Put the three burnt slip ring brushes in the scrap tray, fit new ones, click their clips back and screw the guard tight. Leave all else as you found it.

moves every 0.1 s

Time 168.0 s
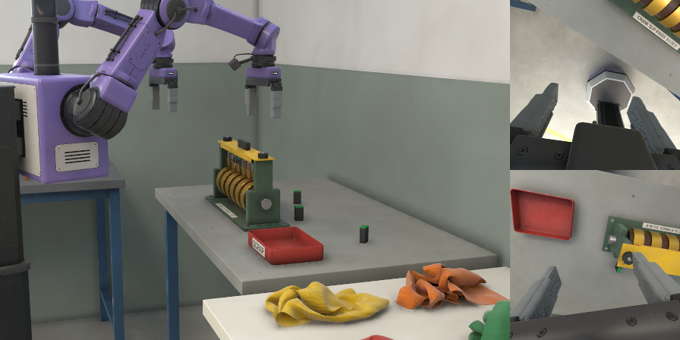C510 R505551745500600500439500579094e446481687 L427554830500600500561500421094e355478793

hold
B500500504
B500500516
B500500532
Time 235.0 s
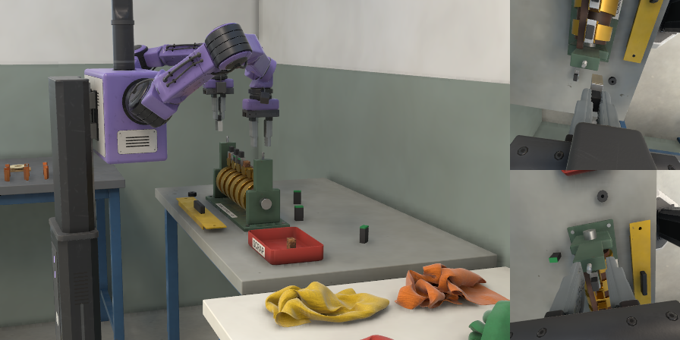C510 R503573766500600499405500470030e484502686 L469566864500600499405500470011e396517905

R483505566e516481565 L489552524
R483508567e514487566 L491560520
R483511565e511493565 L491564519
R484512563e508498563 L491565519
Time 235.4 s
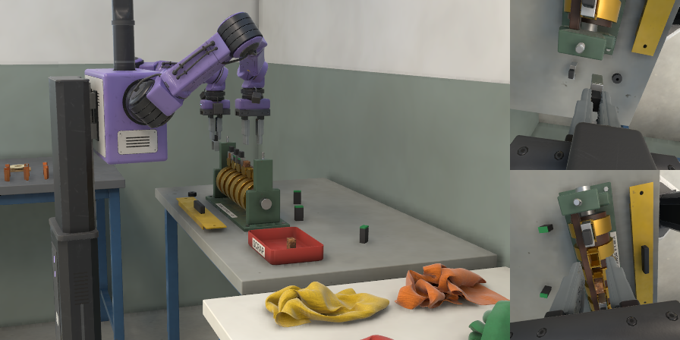C510 R497576789500600499405499470030e490496710 L465586872499600500405499470011e390528908

R486518554e506503555 L491566518
R490527541e506509545 L492565517
R494532526e506512531 L494561514
R498532513e507513519 L496555510
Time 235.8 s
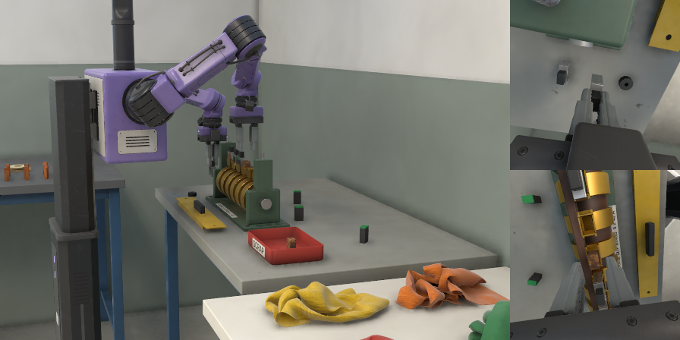C510 R493584805500600499405499470030e493498727 L463609878499600500405499470011e387535908

R500527505e506511511 L497545506
R501522501e505510506 L499533502
R501517500 L499522500
R500512500 L500513500
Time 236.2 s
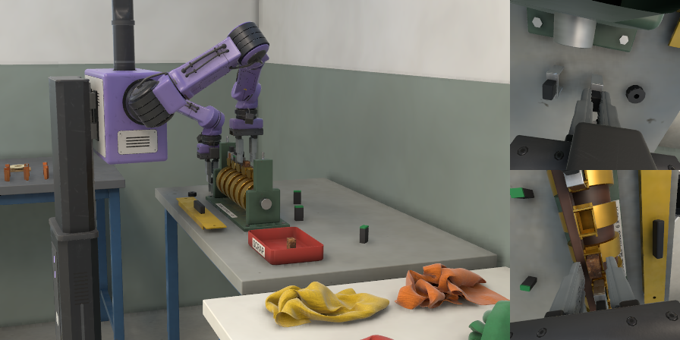C510 R493593806500600500405500470030e494502730 L462622880500600500405500470011e389538909

R500507500 L500507500
hold
hold
hold
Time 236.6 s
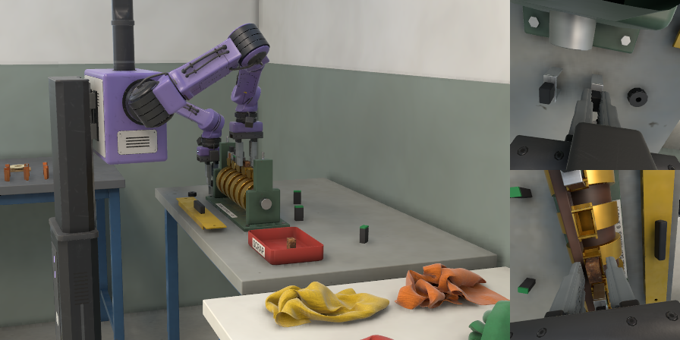C510 R493594806500600500405500470030e495503731 L462624880500600500405500470011e389538909

R501500500500500500482
hold
hold
hold
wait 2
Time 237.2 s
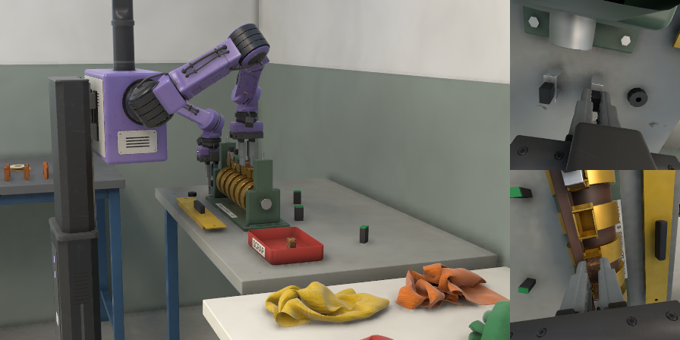C510 R493594806500600500405500470015e495503731 L462624880500600500405500470011e389538909

L500501500500500500518
hold
hold
hold
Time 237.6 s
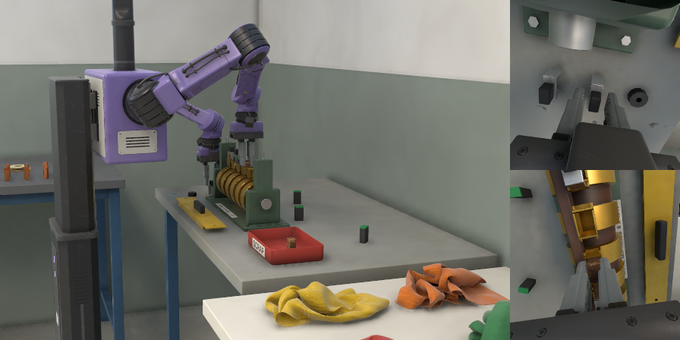C510 R493594806500600500405500470015e495503731 L462624880500600500405500470029e389538909

R500496500
R500490500
R500479500
R500466499
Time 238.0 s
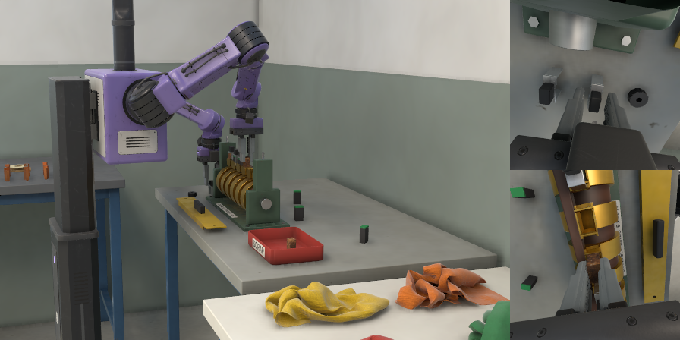C510 R493590806500600500405500470015e494501730 L462624880500600500405500470029e389538909

R500456498e491484487
R501451495e490483484
R504454484e491485475
R508462468e492488462
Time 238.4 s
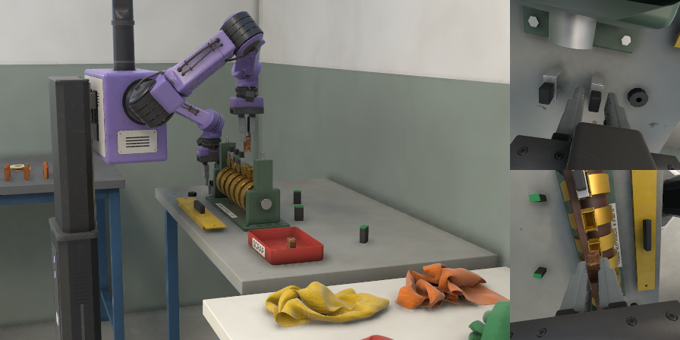C510 R493575804500600500405500470015e490495724 L462624880500600500405500470029e389538909

R512471452e493494448
R515480441e492500439
R517486435e491507436
R517490434e488512435
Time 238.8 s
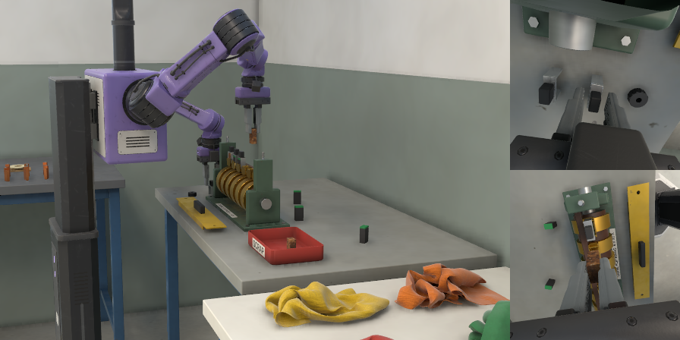C510 R499566783500600501405500470015e487494704 L462624880500600500405500470029e389538909

R517495434e486519436 L500494500
R517500434e484525438 L500485500
R517509435e484533441 L501470498
R516520436 L503456494
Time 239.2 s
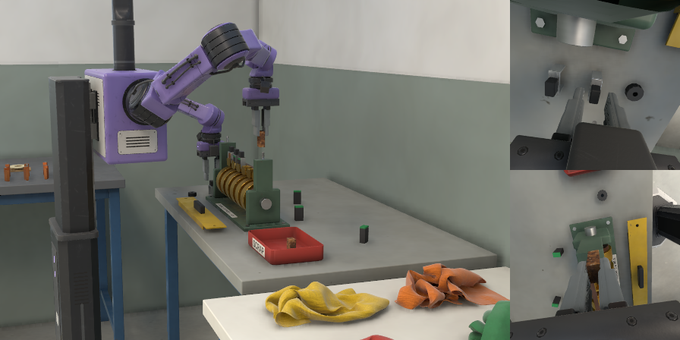C510 R504567760500600501405500470015e482503681 L462618879500600500405500470029e388537909

R515530439 L507444489
R515537443 L509439484
R514541445 L512436480
R514543447 L513436477
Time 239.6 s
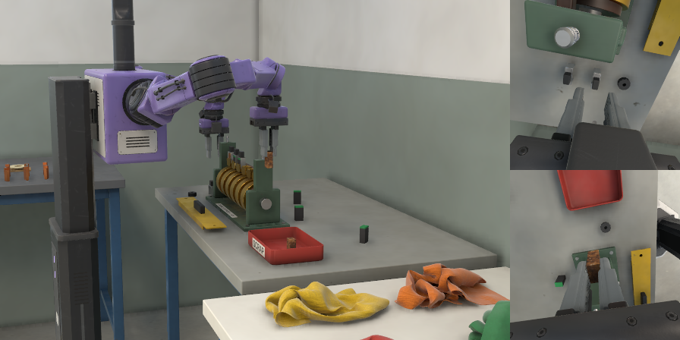C510 R509579740500600501405500470015e475520665 L465596874501600500405500470029e388532908

R513543447 L515437474e523474495
R513543447 L516439471
R513544446 L519450466
R514544446e462560487 L523465460
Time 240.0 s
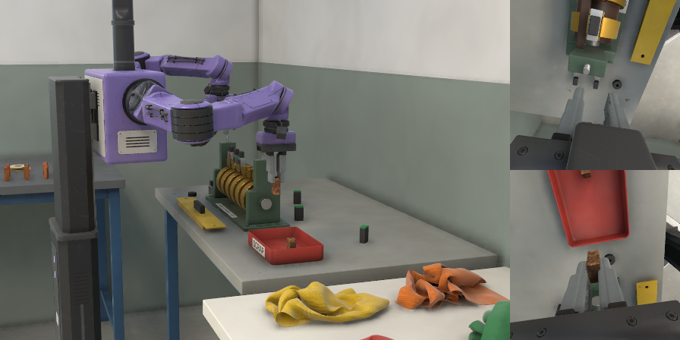C510 R513592724500600501405500470015e464544655 L470578865500600500405500470029e397522906

R513543448 L525488456
R513540451 L525509456
R510534459 L521521464e539497487
R507525470 L515522475e528504492
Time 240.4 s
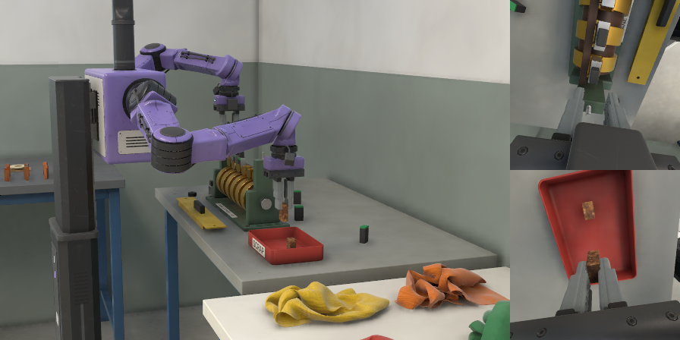C510 R517607705500600501405500470015e452560654 L479578848499600500405499470029e412515900

R504515482 L508516487
L503509495
R500502497 L500504499
hold
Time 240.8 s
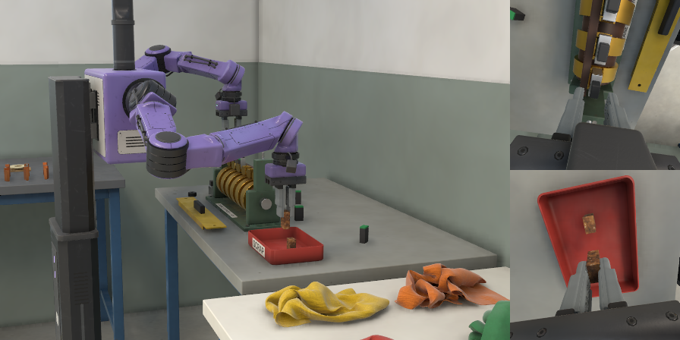C510 R518610702500600500405500470015e450563654 L480582846500600500405500470029e416516899

hold
hold
R500507500 L500506500
R500515501 L500512500
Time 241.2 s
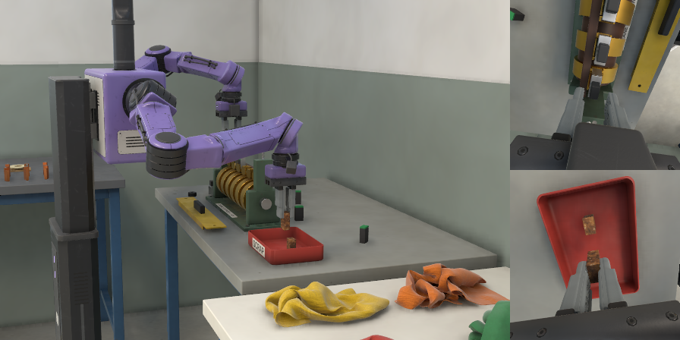C510 R518611702500600500405500470015e449563654 L480583846500600500405500470029e416516899

R500524501 L500517500
R500529500e496511503 L500518500
R500529500e496512503 L500515500
R500525500e496511503 L500509500
